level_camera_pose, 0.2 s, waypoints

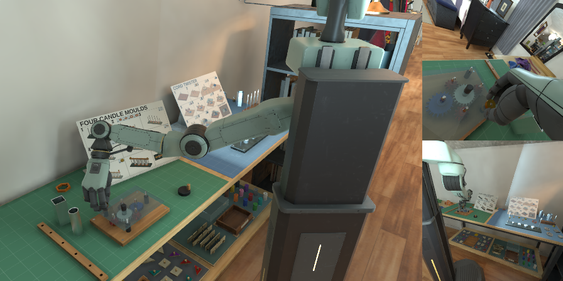R -365 744 880, 0 100 0, -8 0 -100, 20, tips 19 35 149, 31 74 150, 9 74 151, -13 49 79. Base. Camera 821, 1 47 88, 100 -3 0
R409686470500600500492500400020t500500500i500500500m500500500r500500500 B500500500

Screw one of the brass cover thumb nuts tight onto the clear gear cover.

R409686470500600500483500402002t504534487i497485494m499486492r500500496
